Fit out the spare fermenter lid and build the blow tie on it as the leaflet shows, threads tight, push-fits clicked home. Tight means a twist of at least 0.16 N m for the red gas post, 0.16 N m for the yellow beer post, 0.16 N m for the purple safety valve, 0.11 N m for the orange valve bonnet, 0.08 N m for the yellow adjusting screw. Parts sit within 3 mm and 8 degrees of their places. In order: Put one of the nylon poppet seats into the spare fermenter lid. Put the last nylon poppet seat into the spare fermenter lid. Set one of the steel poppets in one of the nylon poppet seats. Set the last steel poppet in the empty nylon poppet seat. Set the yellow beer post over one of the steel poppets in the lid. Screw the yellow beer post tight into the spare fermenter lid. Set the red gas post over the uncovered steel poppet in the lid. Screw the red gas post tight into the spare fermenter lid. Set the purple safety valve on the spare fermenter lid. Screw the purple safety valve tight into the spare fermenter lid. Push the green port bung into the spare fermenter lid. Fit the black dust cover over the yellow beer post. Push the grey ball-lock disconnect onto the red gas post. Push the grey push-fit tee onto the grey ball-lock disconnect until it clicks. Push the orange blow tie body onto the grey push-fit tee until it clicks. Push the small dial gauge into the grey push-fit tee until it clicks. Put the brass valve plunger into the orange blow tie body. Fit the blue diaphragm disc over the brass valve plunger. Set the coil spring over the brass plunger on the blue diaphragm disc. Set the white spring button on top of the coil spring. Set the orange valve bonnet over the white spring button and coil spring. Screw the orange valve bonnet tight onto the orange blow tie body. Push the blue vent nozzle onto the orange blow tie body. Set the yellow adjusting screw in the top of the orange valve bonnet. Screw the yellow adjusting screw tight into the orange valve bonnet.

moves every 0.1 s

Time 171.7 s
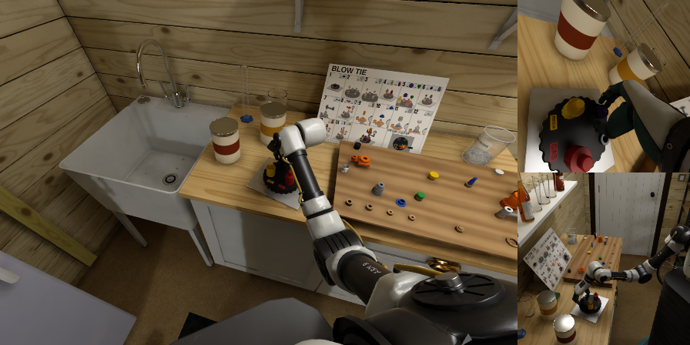C548 R524645394501600500452501587035t515522624i524573625m506572625r490540563l478540556e547619299 E479548

R499497499500442501500r500500502
R499497499500444501500r500500502l500500502
R499497499499447501500t500503500i500496500m500497500r500500502l500500503
R499497499499456501500t500504500i500495500m500496500
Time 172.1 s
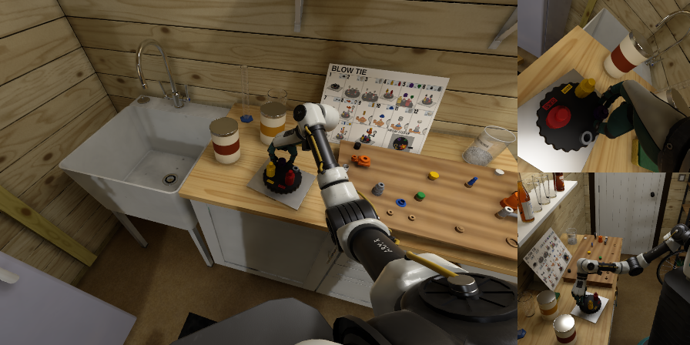C548 R524645394501600500404501527033t515523624i523571626m506571625r490540565l478540558e551607312 E479548

R499497498500467501500t500504500i500495500m500496500
R499497498500474501500t500504500i500495500m500496500
R500497498500476500500i500495500m500496500
R500497498500478500500t500498500i500499500m500496500
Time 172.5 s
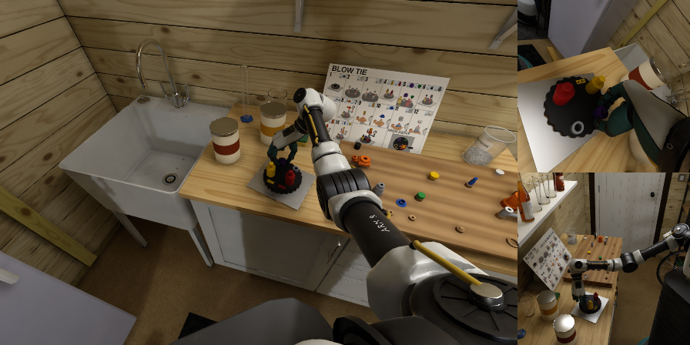C548 R524644394500600500401500485025t516526624i524566626m506566625r490540566l479539560e545594322 E479548

R499498498500486500500t500503499i500497499m500499499
R499497498500494500500t500510498i499494498m500497499r500501498l500500498
Rt500513497i499494498m500497498r500500497l501500497
Rr500500497
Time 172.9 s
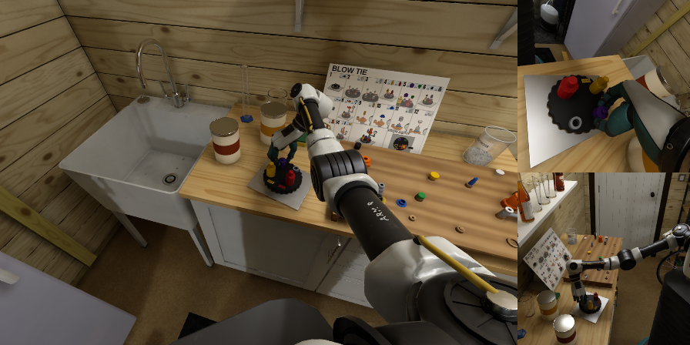C548 R524645393500600500404500473022t516527624i524564625m506565625r490540564l479540558e542587325 E479548

Rt500512497i499493498m500495498r500500497l501501497
Ri499492498r500500497
Rt500512497r500500497l500500498
R500498498501505500500r500500497l500500498
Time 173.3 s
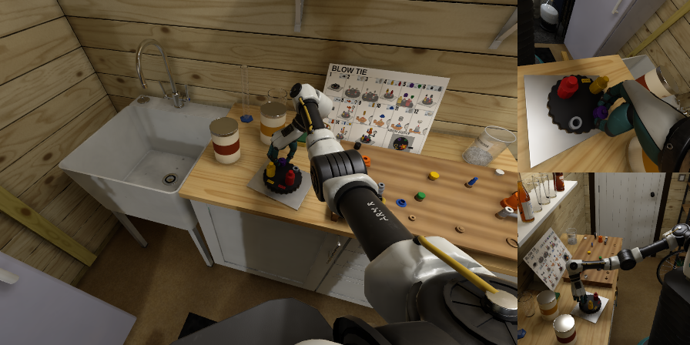C548 R524645393500600500404500473022t516528624i524564625m506565625r490540560l479540555e542587325 E479548

R500498498501514500500t500513497l500500498
R500497498500521500500r500501497l500501498
R500498498500524500500t501514496i499492498m500494498l500501498
R499498498500525500500t503514496
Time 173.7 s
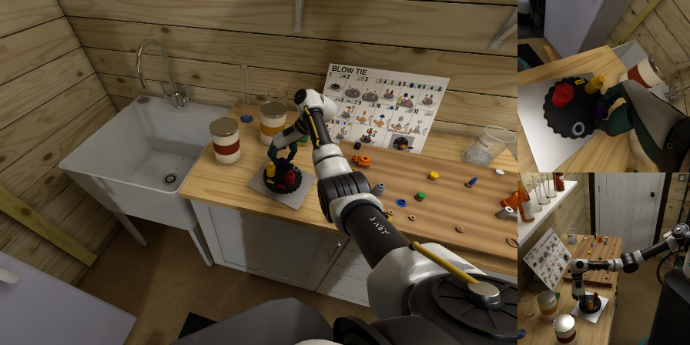C548 R524645393500600500400500498022t514528624i524564625m506565625r490541557l478541552e547599318 E479548

R499498498500532500500r500501499l500501499
R499498498500541500500
R499498498501549500500
R499498498501554500500r499502499
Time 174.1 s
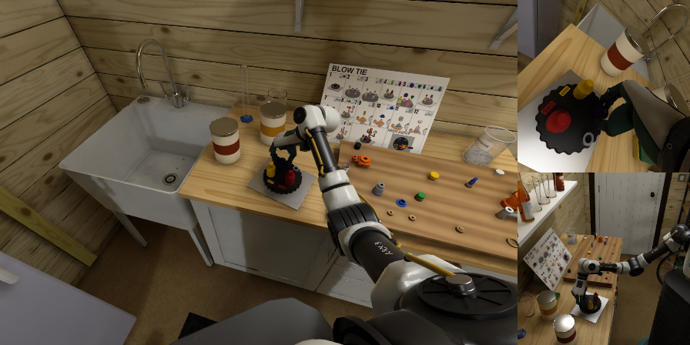C548 R524645393501600500414501550021t515528624i524564626m506565625r490542556l478542551e553612306 E479548

R499498498500556500500t503516495i498491497m500492497
R499498499500557500500t503516496
R499498499500558499500i498490497
R499498498500558499500m499492497
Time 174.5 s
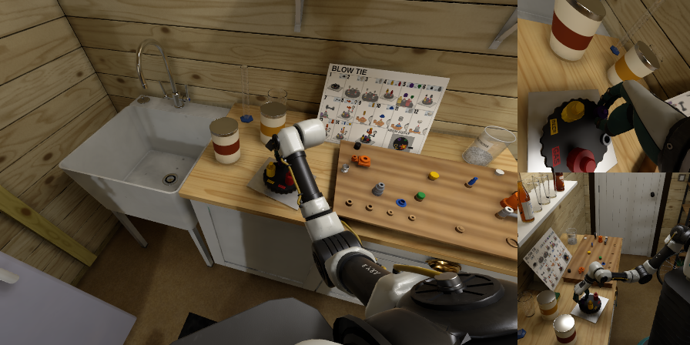C548 R524645394500600500476500597021t515529624i524564626m507565625r490543556l478542551e542621296 E479548

R500498498500559499500
R500498498500558499500
R500498499500550498500t501509497i499494498m500495498
R499498499500528498500t500502500i500499500m500499500
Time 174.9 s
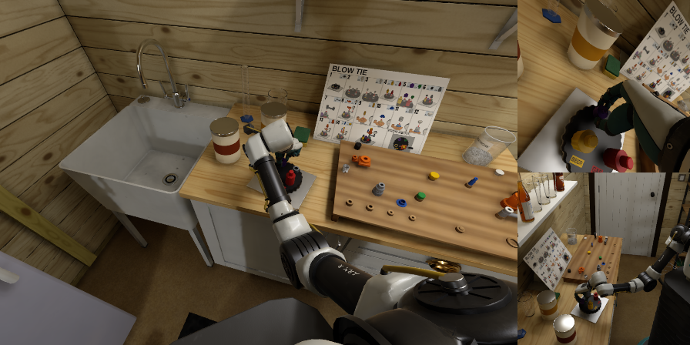C548 R524645394500600500552500586022t516528624i524565626m506565625r490543556l478542551e526619296 E479548

R500498498500500499500t499499500i500502500m500502500
R500498498500471500500t500497500i500504500m500504500
R500498498500452500500t500494500i500507500m500506500r500499501l500499501
R500498499500443500500t500494500r500499502l500500503
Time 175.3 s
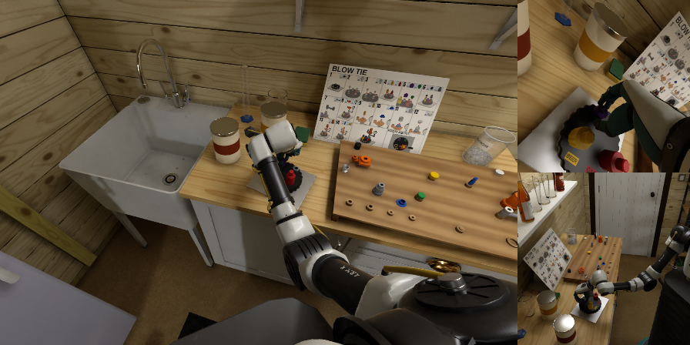C548 R524645394500600500527500596030t515525624i524569626m506569625r490543556l478542551e531621295 E479548

R499498499500441500500t500497500i500503500r500498506l500499504
R498498499500441500500r500499504l501498506
R498498499500440501500r500499507l501498504
R499497499499441501500l500500502
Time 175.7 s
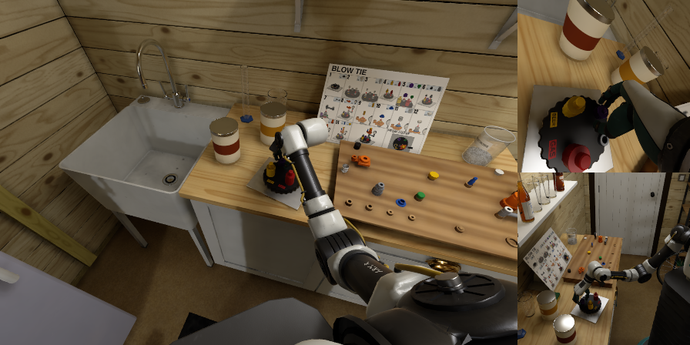C548 R524645394501600500447501585036t515521624i524572626m506572625r490541562l478540557e548619299 E479548

R499497499499442501500r500499503l500500502
R499497499500444501500r500500501
R499497499500448501500t500505500i500493500m500495500r500500501l501499501
R499497499500459501500
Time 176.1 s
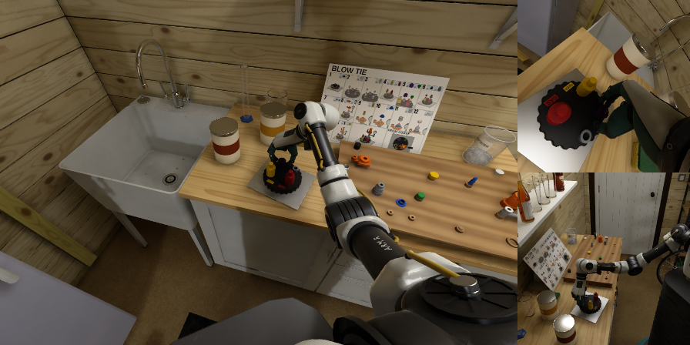C548 R524645394502600500403502523033t515523624i524571626m506571625r490540566l478540559e551606313 E479548

R498497498500470501500t500505500i500493500m500495500
R499497498500475501500t500504500i500493500m500495500
R500497498500476500500t500499500i500493499m500495500
R499497498500479500500t500502500i499496499m500499500
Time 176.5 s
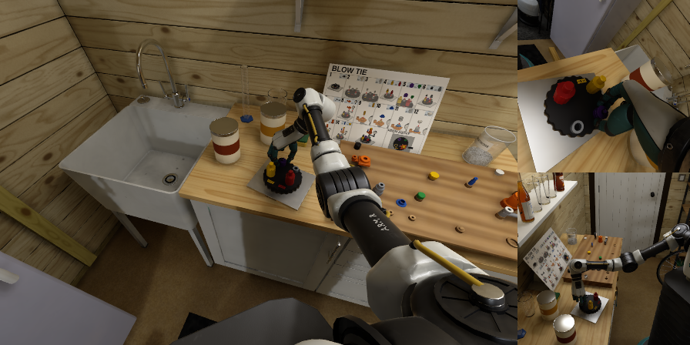C548 R524645394500600500401500483024t516526625i525564626m506565626r490540566l479539559e544593322 E479548

R500498498500488500500t500509498i498494498m500497498r500500499l500500499
R501498498500500500500t500517495i498493497m500495497r500500497l501500497
R501497498500512499500t501519495i498490497m500494497
R500497498500520499500t501517495r500500497l501501497
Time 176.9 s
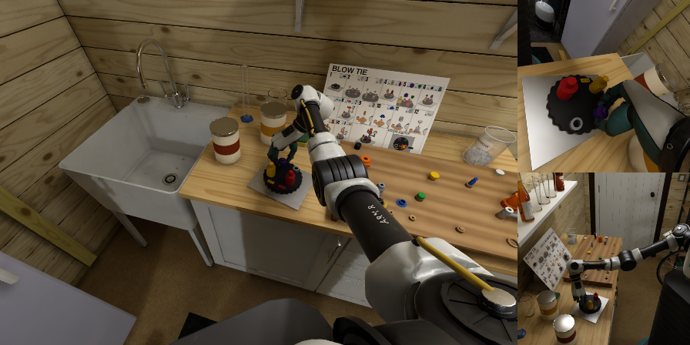C548 R524645393500600500402500479021t515528624i524564626m506565625r490540564l479539557e544591323 E479548

R499497498501524500500i498488496m500492497r500500497
R499497498501524500500l500500498
R499497498500528500500r500500497l500500498
R500497499500538500500
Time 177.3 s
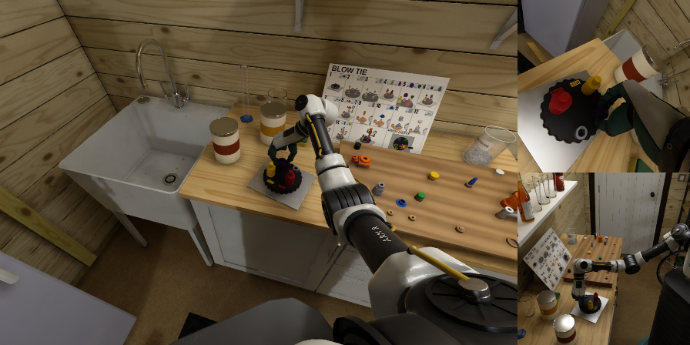C548 R524645393501600500401501515021t514528624i524563626m506565625r490540560l479540554e550604314 E479548

R500497498501547500500i499489497r500501497l500501498
R500497498501553500500
R499498498500555500500
R499498499500557500500t504516496r500501498l500501498
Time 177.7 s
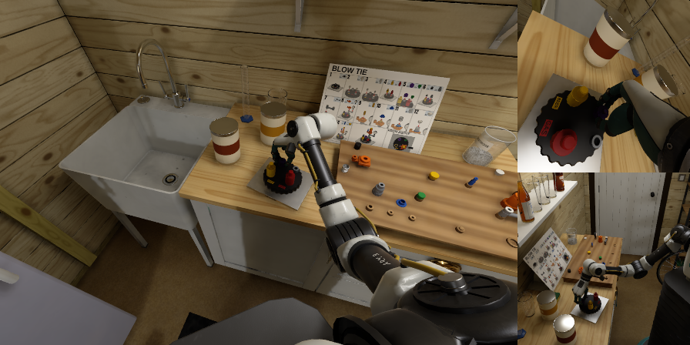C548 R524645393500600499435501576021t514528624i525563626m506565625r490541558l478541552e551617300 E479548

R499498498501557499500
R499498498501558499500
R499498498500558499500t504516495r499502499
R500498498499559499500
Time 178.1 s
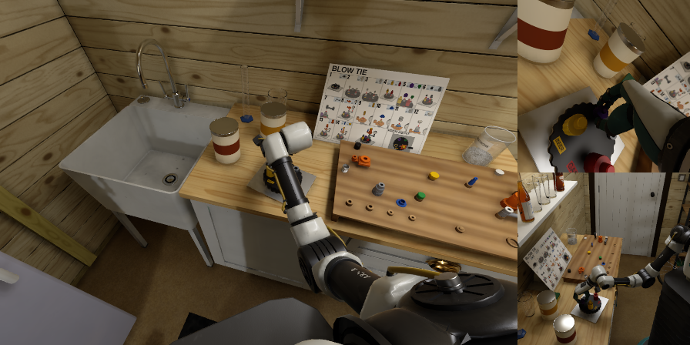C548 R524645393499600500511500599021t515528624i525564626m506565625r490542556l478542551e535622294 E479548

R499497498500555499500t503512497i498491498m500494498r500501500
R499497498500535499500t500504499i499497499m500498499r500499500
R499497498500510499500t499499500i500501500m500502500
R500498498499479499500t499497500i500503500m500503500r500499500
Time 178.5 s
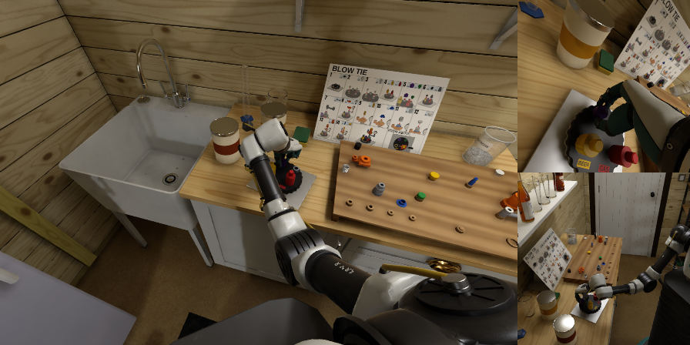C548 R524645393500600500557500582023t515527624i526565626m506566625r490542556l478542551e525618296 E479548

R500498498499456500500t500495500i500505500m500505500
R500498498500444500500t500493500i499509499m500507500r500498503l501498502
R499498499500441500500t500496500i498506499m500503500r500499506l501498505
R499499500500441500500t500499500i499502499r500499505l500499504
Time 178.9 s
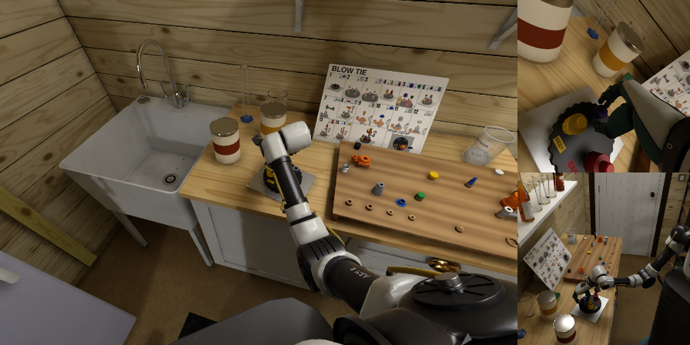C548 R524645394501600500491501600037t515521624i524573626m506573625r490540559l479540553e539622295 E479548

R498499500500442501500l500501504
R498498499500443501500i500499500r500500502l500499504
R499497498500444501500r500500502l501499504
R499497499499445501500r500500502
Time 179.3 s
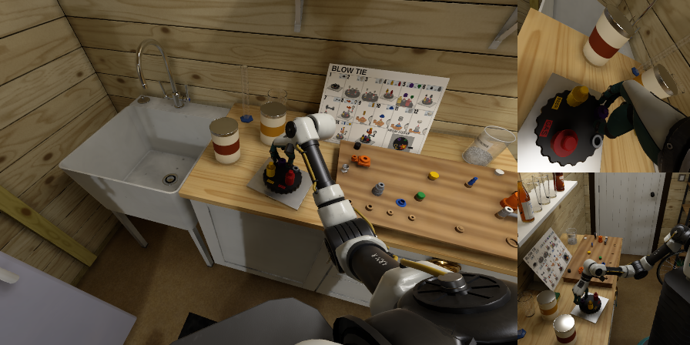C548 R524645393502600500422501563036t515521624i524572625m506572625r490540563l479539558e552615304 E479548

R499497499499446501500t500502500i500498500m500498500r500500503
R499497499500454501500t500505500i500495500m500495500
R499497498500467501500
R499498498500474500500t500504500i500495500m500495500
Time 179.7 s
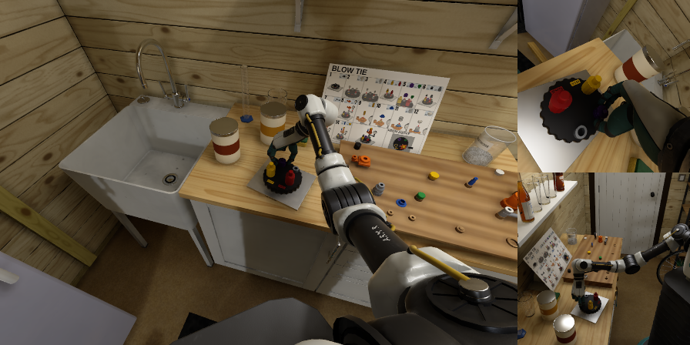C548 R524645393501600500400501504028t515525624i524568625m506568625r490540566l479539559e548601317 E479548

R500498498500476500500t500504500i500495500m500495500
R499497498500477500500t500501500i500495500m500499500
R499497498500484500500t500502499i499499499m500499499
Rt500509498i499496499m500496498r500500499l500500499
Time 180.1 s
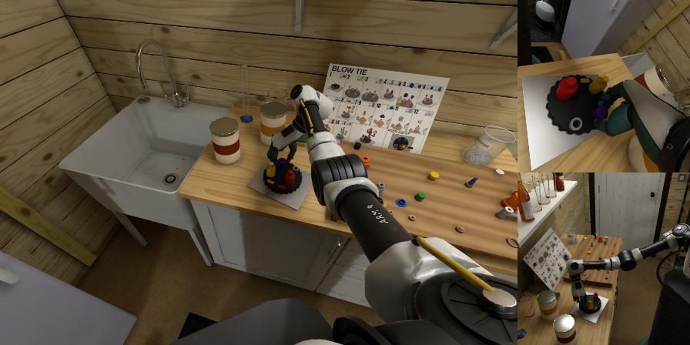C548 R524645394500600500403500474025t516526625i524565626m506566625r490540566l479539559e542588325 E479548

Rt500516496i499494498m500493498r500500497l500500497
R500498497500500500500t500518495i499492498m499492497
Ri499491497m499491497r500500497l501500497
Rr500500497
